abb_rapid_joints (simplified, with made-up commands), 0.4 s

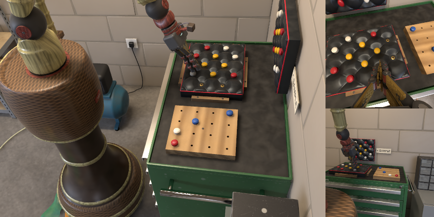R joints -10 12 33 105 -70 10 -92, 626 58 49, 47 -9 -88, -18 -98 0, 0. Torso joints 334. Camera 770 -910 899, -20 64 -74, 98 18 -11
MoveAbsJ [-10.0,11.7,33.0,105.1,-69.8,10.4,-92.3], v10, fine, tool0;
g_MoveTo 0.0;
Set_torso [334.2];

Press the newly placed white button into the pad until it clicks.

MoveAbsJ [-7.7,11.5,27.4,110.0,-65.7,10.7,-95.8], v80, fine, tool0;
g_MoveTo 36.0;
